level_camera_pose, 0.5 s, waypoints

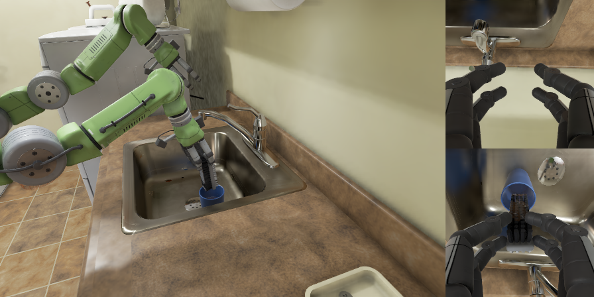R -79 398 657, 26 95 16, -51 0 86, 15, tips 19 -17 145, 18 15 144, -18 25 147, -18 -25 146. L -114 208 879, 61 77 20, -31 0 95, 36, tips 18 26 147, 18 -26 147, -18 -26 146, -18 26 147. Camera 1386, -2 48 88, 100 3 0
R480600414526595516449500586015t500500500i500500500m500500500r500500500 L472552470561577520469500595036t500500500i500500500m500500500r500500500

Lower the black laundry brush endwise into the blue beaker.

R480600414526595516449500586000t500509497i500489496m500478492r500522492 Lr500501500
